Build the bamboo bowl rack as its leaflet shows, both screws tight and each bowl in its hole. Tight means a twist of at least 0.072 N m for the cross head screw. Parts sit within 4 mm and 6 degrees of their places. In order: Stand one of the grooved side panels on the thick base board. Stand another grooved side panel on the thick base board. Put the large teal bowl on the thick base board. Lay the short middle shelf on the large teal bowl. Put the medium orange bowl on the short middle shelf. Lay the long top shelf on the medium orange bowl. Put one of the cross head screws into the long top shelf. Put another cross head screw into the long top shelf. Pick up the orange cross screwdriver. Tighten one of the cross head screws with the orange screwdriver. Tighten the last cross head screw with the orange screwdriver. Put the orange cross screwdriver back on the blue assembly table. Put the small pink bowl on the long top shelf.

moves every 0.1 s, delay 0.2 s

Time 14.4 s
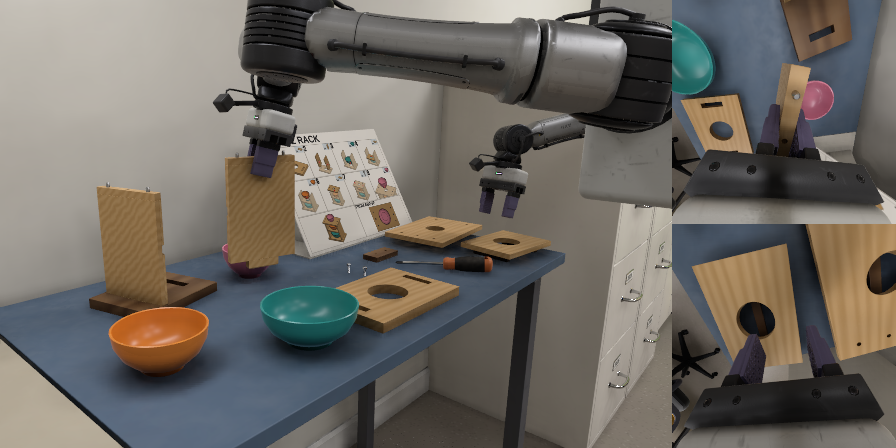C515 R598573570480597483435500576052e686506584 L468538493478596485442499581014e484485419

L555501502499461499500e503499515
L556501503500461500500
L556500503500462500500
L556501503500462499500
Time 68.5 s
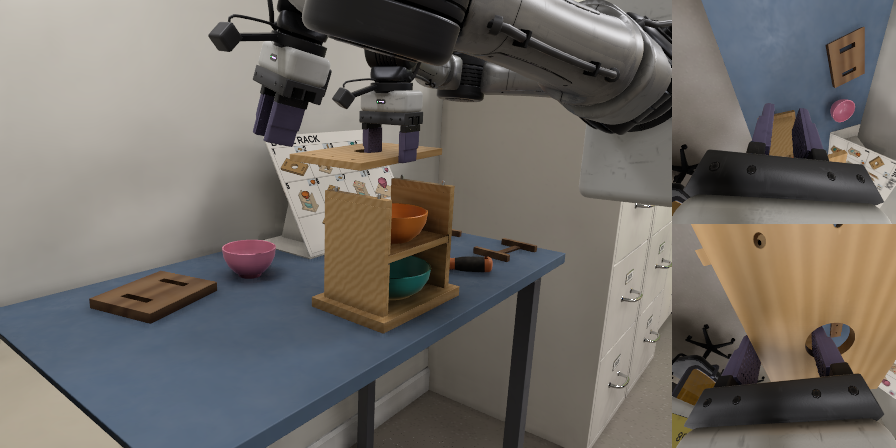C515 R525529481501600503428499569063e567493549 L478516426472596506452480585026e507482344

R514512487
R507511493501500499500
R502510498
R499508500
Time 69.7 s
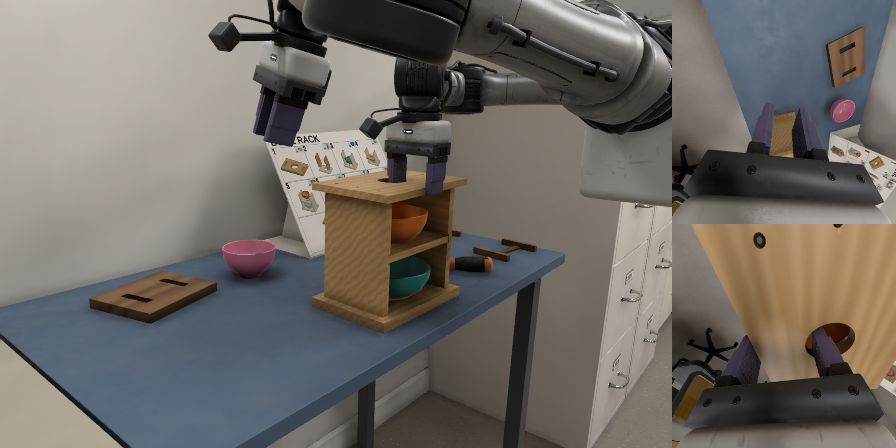C515 R533541473499600500428499569063e566500547 L478516426471596506452480585026e507482344

hold
R500501500500500500514
R500501500500500500506
hold
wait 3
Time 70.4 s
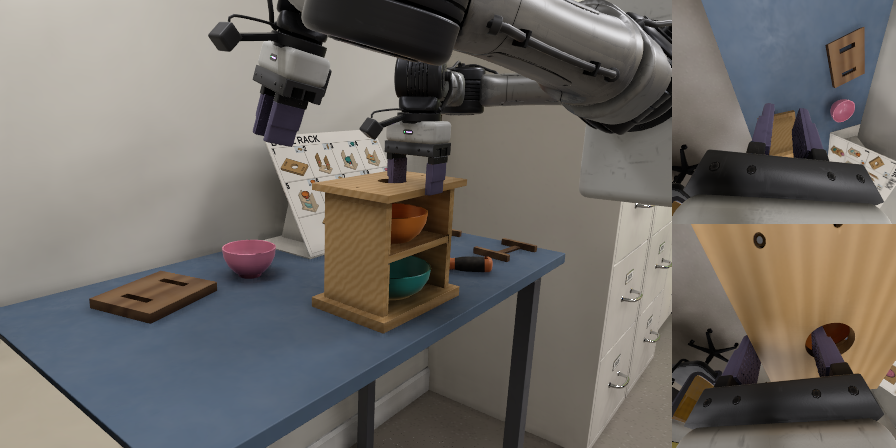C515 R533541473499600500428500569066e567500548 L478516426471596506452480585026e507482344

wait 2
R500495501
R500489501
R498483504500502500500
R495480509500504500460
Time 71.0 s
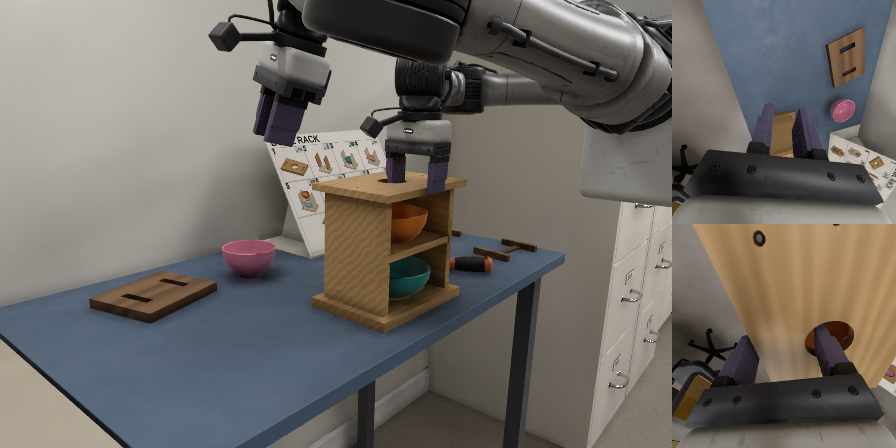C515 R533540474499600500428499569069e567500548 L478516426471596506452480585026e507482344

R489481520500510501460
R483486530500515501460
R476492542500521501500
R472497549500524501466
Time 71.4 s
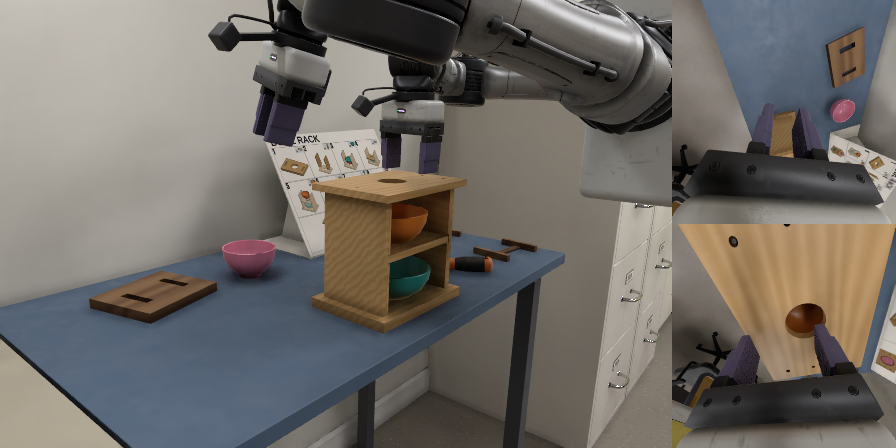C515 R530532480499600500436499576065e568495550 L478516426471596506452480585026e507482344

R471500552500526502500
R471502553500527502500
R471505552499527501500
R472508550499527501500
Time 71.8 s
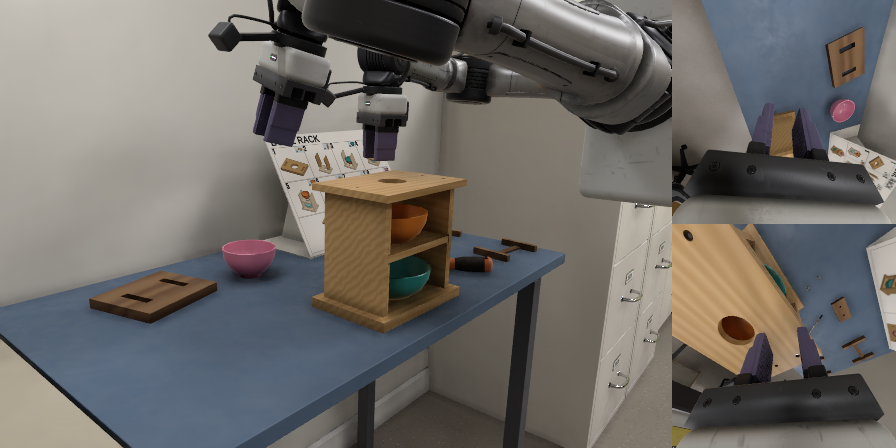C515 R518531500497600500467499594029e574494558 L478516426471596506452480585026e507482344

R476517543500526501500
R481527534500526500500
R488540520500526500500
R494551509499527500500
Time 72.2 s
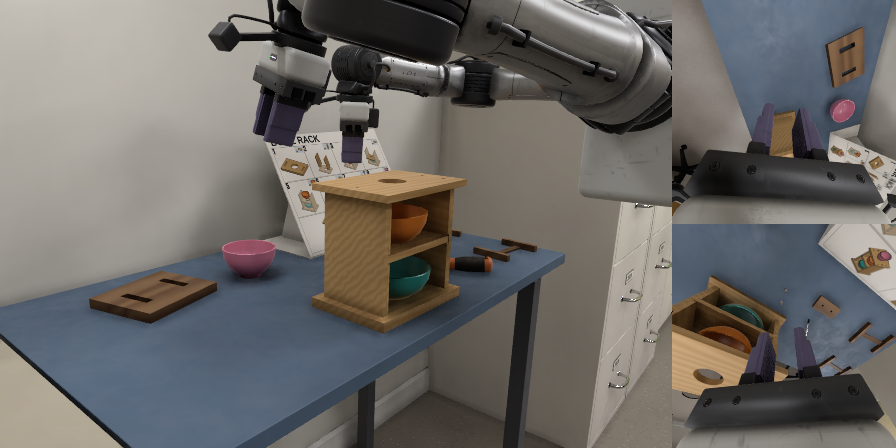C515 R507536521497600501506500600026e578496563 L478516426471596506452480585026e507482344

R499558500499527499500
R503558494500526499500
R505554491500524499500
R506547490500521499500
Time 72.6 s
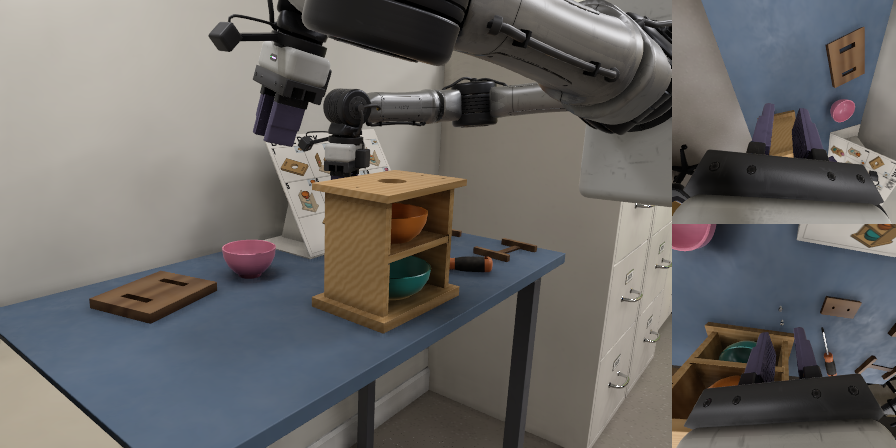C515 R505554524498600500540501592026e578507562 L478516426471596506452480585026e507482344

R505534492499515499500
R503522494499510500500
R502510497500505500500
R501503499
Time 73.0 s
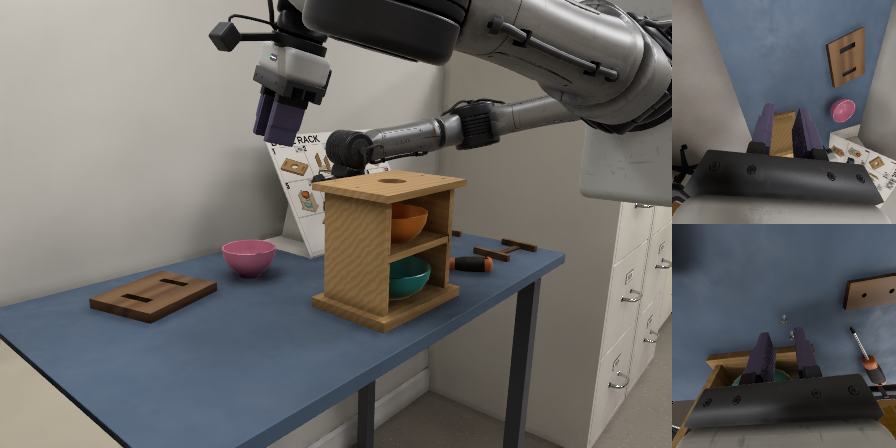C515 R507575520500600500567500574026e578519559 L478516426471596506452480585026e507482344

hold
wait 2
R500504500
R500508500
R501515499
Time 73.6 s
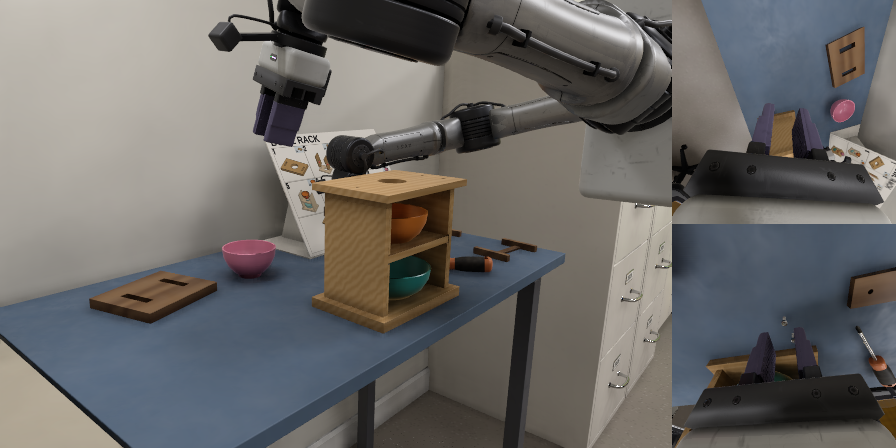C515 R507577520500600500569500572026e579520558 L478516426471596506452480585026e507482344

R501520499
R500521500
R500518501
R500513500
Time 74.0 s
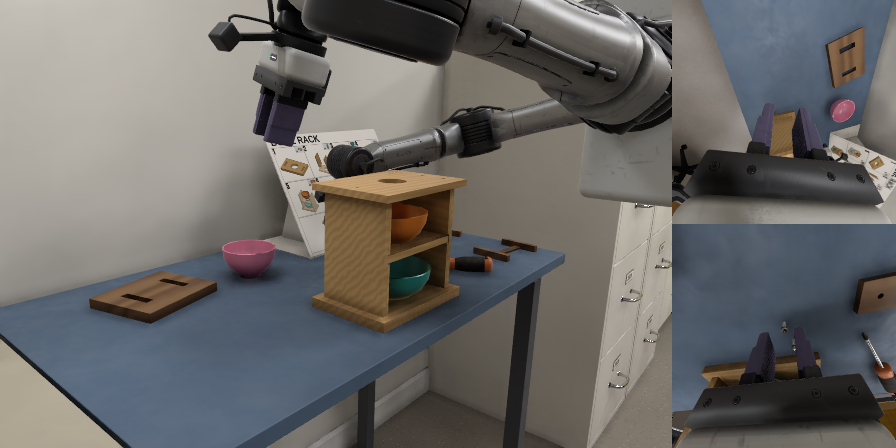C515 R507583520500600500569500572026e579523557 L478516426471596506452480585026e507482344

R500508500
hold
R500501500
R500500500500500500474
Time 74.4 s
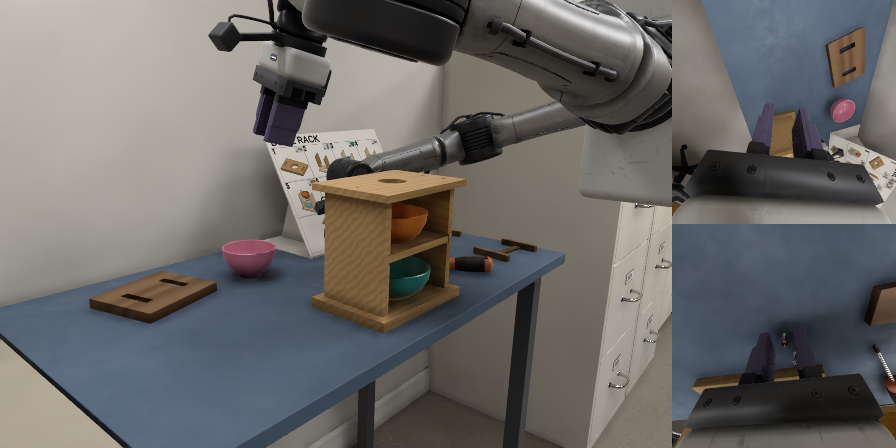C515 R507589520500600500569500572026e579526556 L478516426471596506452480585026e507482344

hold
hold
hold
hold
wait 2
